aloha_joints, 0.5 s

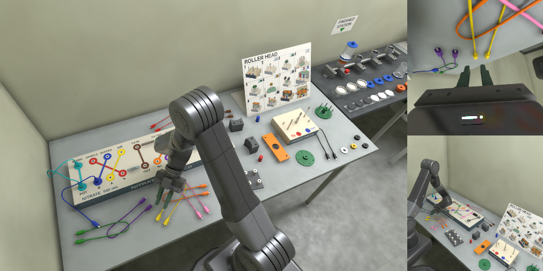R joints -3 53 92 46 68 33, 428 124 63, -34 65 -68, -88 -48 -2, 24. Torso joints 485. Base. Camera 58 265 1009, 45 -40 -80, -61 -79 5
[-0.055, 0.919, 1.607, 0.808, 1.181, 0.576, 0.22, 0.485, 0.000, 0.000, 0.000]

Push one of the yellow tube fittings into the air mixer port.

[-0.055, 0.933, 1.618, 0.826, 1.169, 0.581, 0.22, 0.485, 0.000, 0.000, 0.000]
